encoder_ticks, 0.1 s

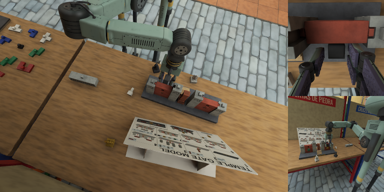R joints 17 107 -83 121 -76 88 105, 526 289 111, 8 0 -100, -1 -100 0, 37. Torso joints 617. Base. Camera 891 274 761, -36 -8 -93, -34 94 5
2246,3269,1101,3426,1183,3044,3241,37,617,0,0,2048

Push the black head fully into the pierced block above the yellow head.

2245,3279,1112,3422,1195,3055,3235,37,617,0,0,2048
